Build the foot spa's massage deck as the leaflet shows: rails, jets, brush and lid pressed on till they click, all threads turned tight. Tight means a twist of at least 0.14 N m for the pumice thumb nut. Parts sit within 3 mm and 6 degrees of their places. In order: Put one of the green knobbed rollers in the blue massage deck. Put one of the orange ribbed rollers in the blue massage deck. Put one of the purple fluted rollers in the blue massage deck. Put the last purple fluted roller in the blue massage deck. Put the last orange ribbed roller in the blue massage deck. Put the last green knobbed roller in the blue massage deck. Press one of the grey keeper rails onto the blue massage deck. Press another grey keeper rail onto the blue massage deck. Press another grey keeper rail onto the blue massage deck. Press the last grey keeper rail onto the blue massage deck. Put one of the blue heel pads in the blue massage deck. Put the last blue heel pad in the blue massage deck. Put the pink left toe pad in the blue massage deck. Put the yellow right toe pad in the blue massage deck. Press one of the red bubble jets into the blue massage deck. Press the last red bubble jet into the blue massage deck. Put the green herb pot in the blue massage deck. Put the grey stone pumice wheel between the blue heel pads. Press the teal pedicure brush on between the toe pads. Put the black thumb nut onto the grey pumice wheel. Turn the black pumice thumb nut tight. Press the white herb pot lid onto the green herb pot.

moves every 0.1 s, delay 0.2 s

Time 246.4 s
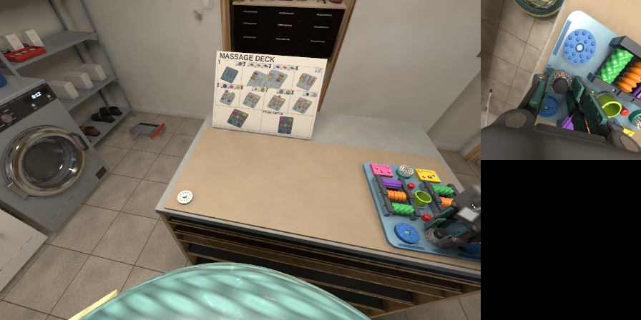C547 R627625303499600500490500600033e683565196

R499499500499450500500e501503501
R500500500500450499500
R500501500500450499500
R499499500500451500500
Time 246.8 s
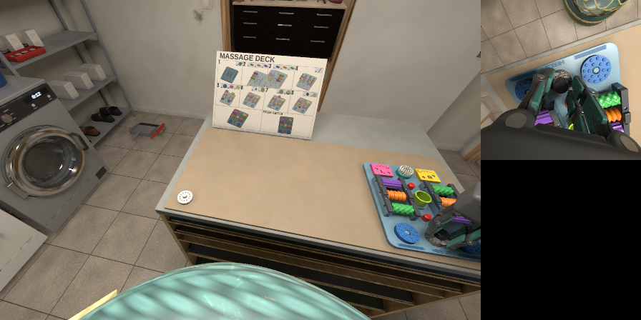C547 R627625303499600500424500565033e683566196

R499499501500451500500
R500500500500450499500
R500500500499450499500
R499499500499451500500
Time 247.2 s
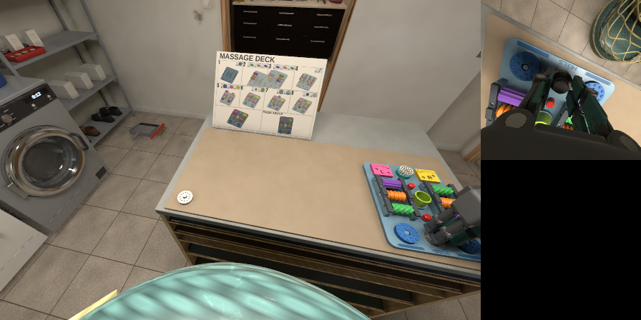C547 R627625303500600500401500486033e683566196

R499499500500451500500
R499500500500451500500
R499500500500450499500e500503502
R500500501500450499500
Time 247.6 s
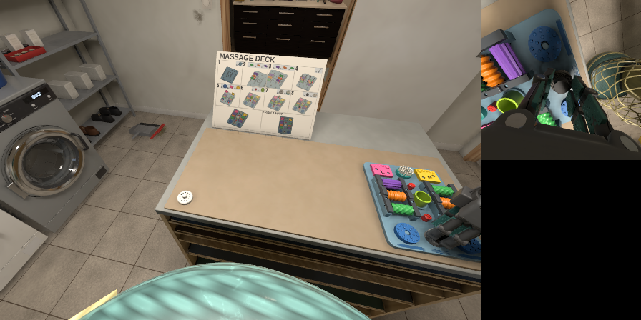C547 R627625303500600500431500428033e683565197

R500500500500451500500
R500499500500450500500
R499500500500450499500
R499500500500451499500
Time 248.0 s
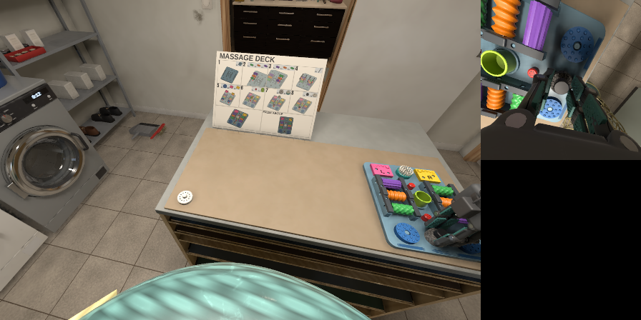C547 R627625303500600500499500400033e683566197

R499499500499451500500
R500499500499450500500
R500500500500450500500
R499500500500450500500
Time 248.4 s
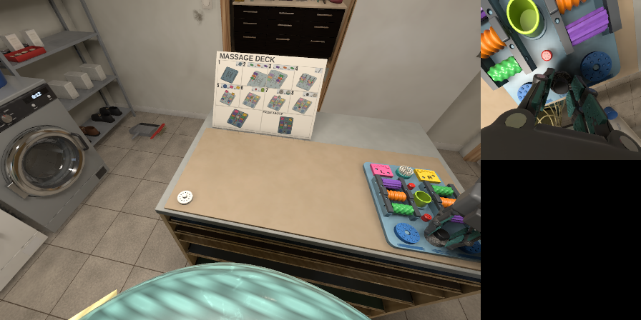C547 R627625303500600500568500427033e683566197

R499499500500451499500e501504499
R499499500500452499500
R499500500500465500500
R500500500500485500500
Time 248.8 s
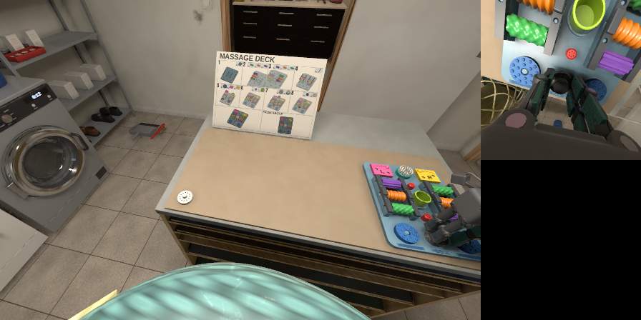C547 R627625303500600500600500494033e683567196

hold
hold
R499500500500501500485
hold
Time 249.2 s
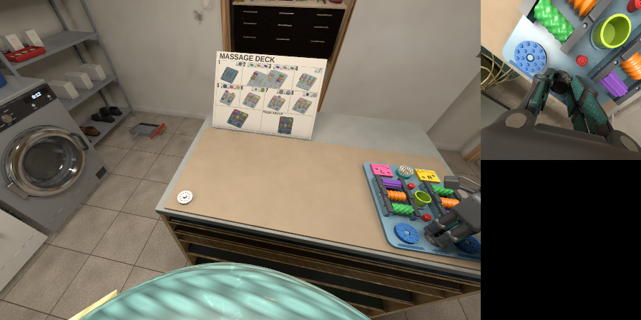C547 R627625303500600501597500526033e683567196

hold
hold
hold
R500499500500515500494
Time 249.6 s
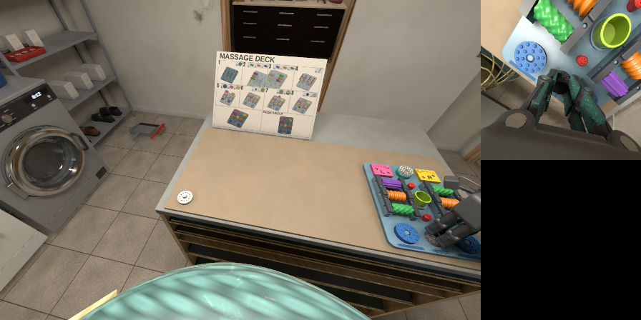C547 R627625303500600501597500525023e683567196

R500499500500536501500
R500499500500548501500
R500499500500550501500
R499499500500550501500
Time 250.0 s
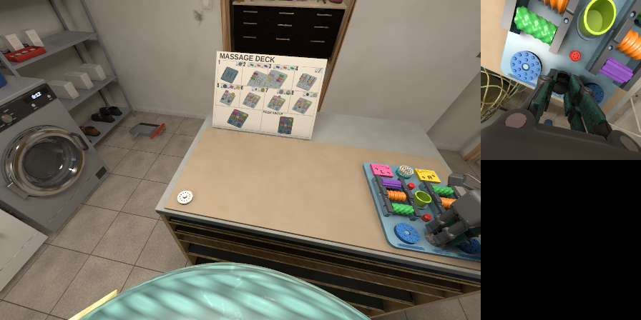C547 R627625303500600500599500490023e683567196

R499499500501550501500
R499499500501551501500
R499499500501551501500
R499499500501551501500e500503498
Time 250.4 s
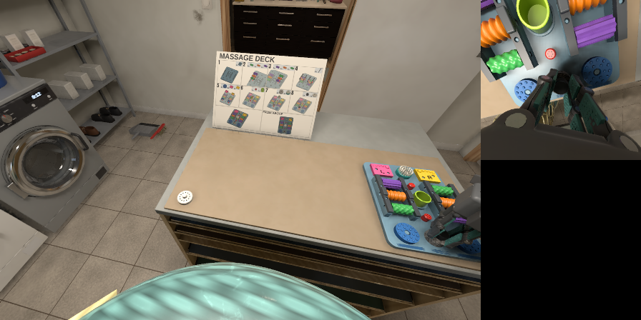C547 R627625303500600500564500423023e683566197

R499499500501550501500
R499499500501550501500
R499499501501551501500
R499499501501551500500
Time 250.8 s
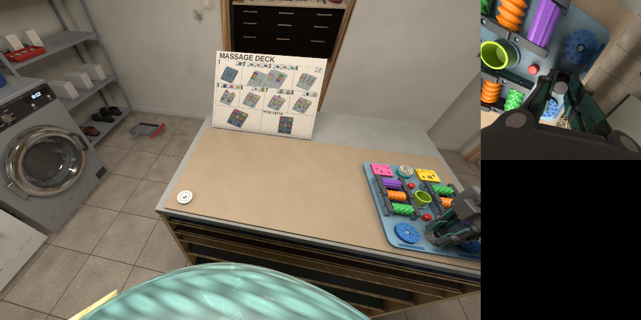C547 R627625303500600500493500400023e683566197

R499499501501550500500
R499499501501550500500
R499499501501551500500e501504498
R499499501501551500500
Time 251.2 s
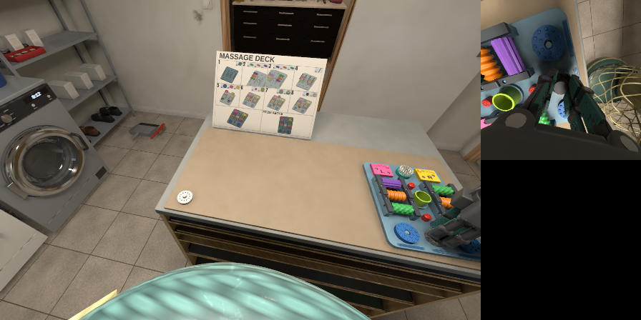C547 R627625303500600500425500434023e683565196

R499499501501550500500
R499499501501550500500
R500499501501551500500
R500499501501551500500
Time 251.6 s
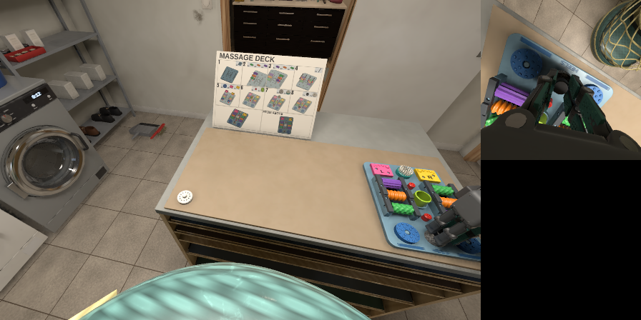C547 R627625303500600500400500505023e683566197

R500499501501550500500
R500499501501550500500
R500499501501551500500
R500499501501551501500
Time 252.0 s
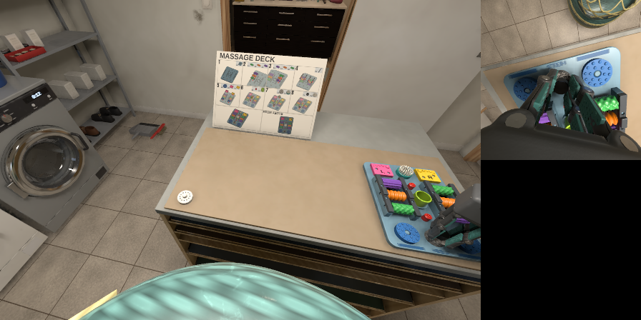C547 R627625303500600500432500574023e683565196

R500499501501550501500e500503499
R500499501501550500500
R500499501501551500500
R500498501501551500500
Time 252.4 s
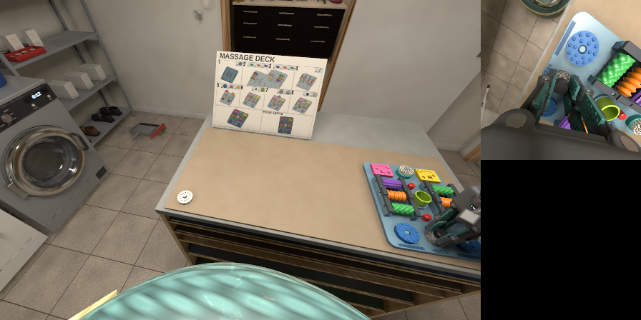C547 R627625303500600499512501599023e683565197

R500498500501542500500
R500498500501523500500
hold
hold
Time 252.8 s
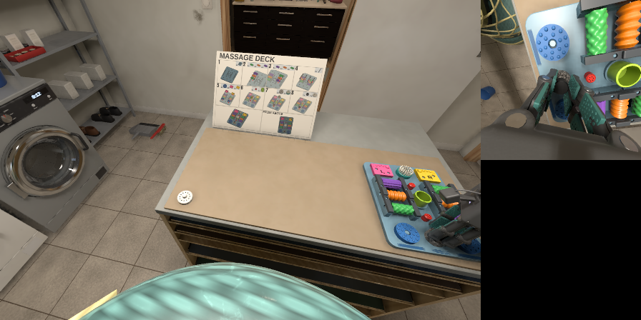C547 R627625303500600499564501577023e683564197

R500498500501500500510
hold
hold
hold
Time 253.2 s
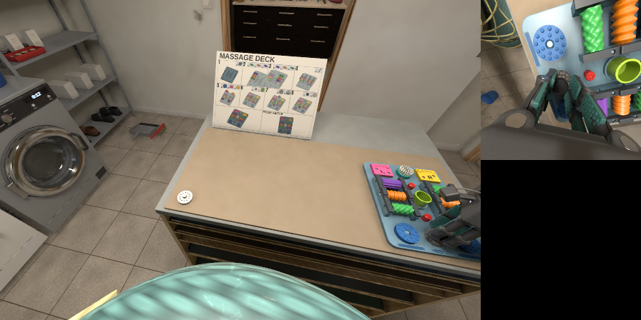C547 R627625303499600500566500575033e683565196

R499500501500498499500
R499500500500482499500
R499500500500463500500
R500500500500453500500e500504499
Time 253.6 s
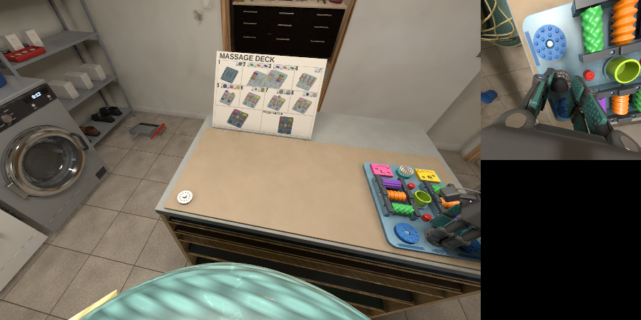C547 R627625303500600500562500578033e683565196

R500500500500451499500
R499500500499450499500
R499499500499450499500
R499499500500450499500
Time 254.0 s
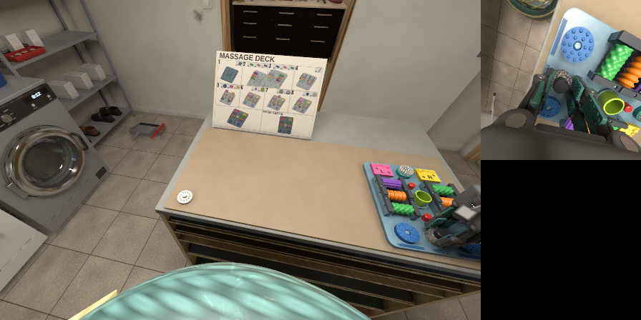C547 R627625303500600501497499600033e683565196

R499500500500450500500
R500500500500451500500e500505500
R500500500500451499500
R499500500500450499500
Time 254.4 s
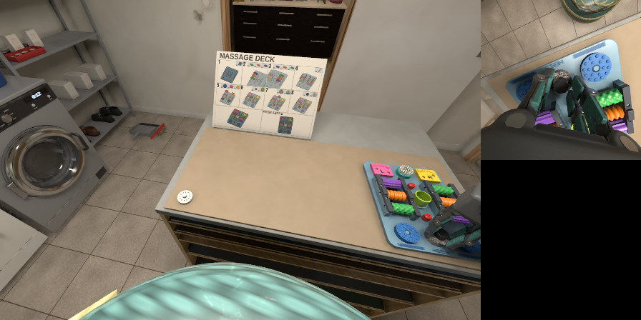C547 R627625303500600501428499570033e683565196

R499499500500450499500
R499499500499451499500
R500499500499451499500
R500500501500450499500
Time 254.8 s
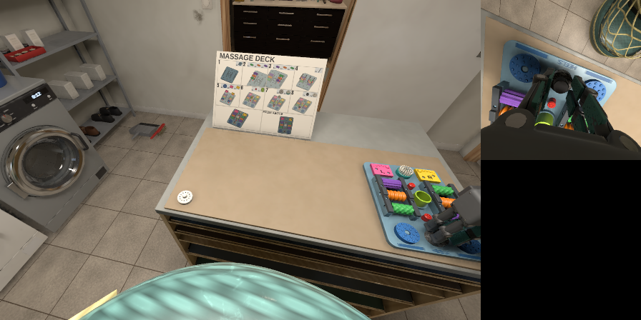C547 R627625303500600501400500501033e683566196

R499500500500450500500
R499500500500451500500
R500500500500451499500
R500499500500450499500e500504501
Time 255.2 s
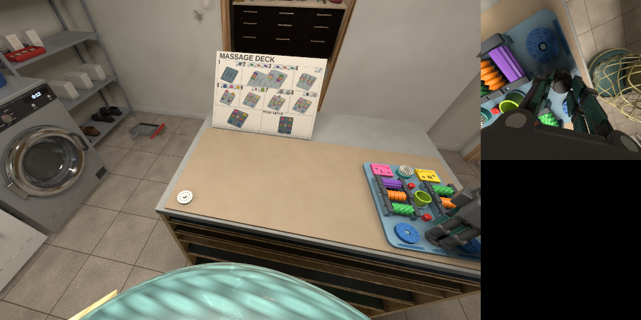C547 R627625303500600501427500432033e683566196

R499499500500450499500
R499500500500450499500
R499500500499451499500
R499500500499451499500
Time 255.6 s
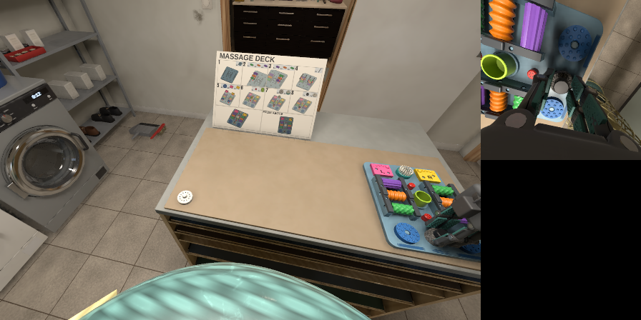C547 R627625303500600501494501400033e683567196

R500499500500450500500
R500499500500450500500
R499500500500450499500
R499500500500450499500
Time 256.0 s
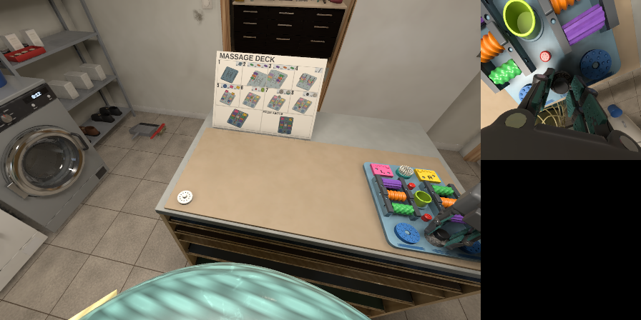C547 R627625303500600501564501423033e683567196

R499499500500451499500
R500499500500451499500
R500500501499453500500e501503501
R499500501499469500500
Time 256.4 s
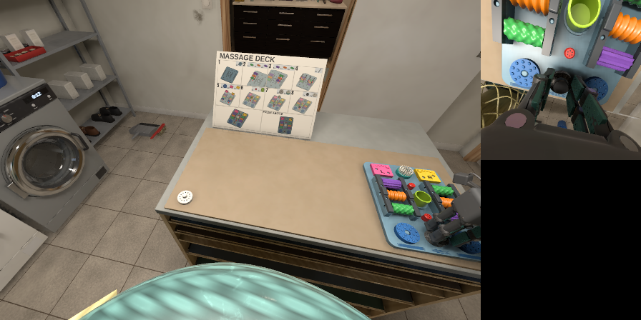C547 R627625303500600501599500488033e683566196

R499500500
R500499499500498500500
hold
hold
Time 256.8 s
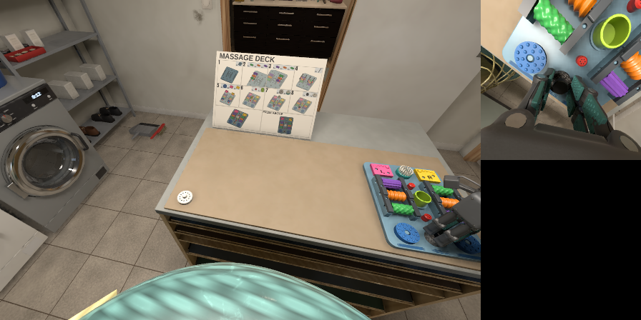C547 R627625303500600500597500525033e683567197

R499500500500500500485
hold
hold
hold
